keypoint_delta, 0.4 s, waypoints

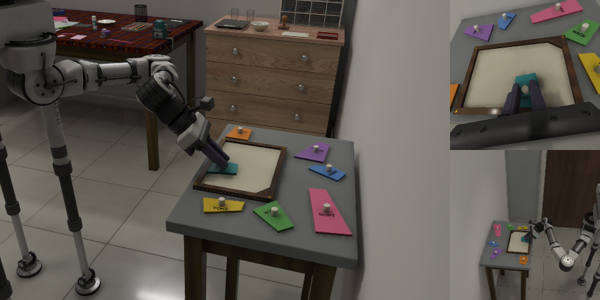R 11 473 821, 71 70 -7, -10 0 -99, 19. Base. Camera 1262, 2 48 88, 100 -3 0

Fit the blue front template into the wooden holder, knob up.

R500496500501499509499499491 B500500500
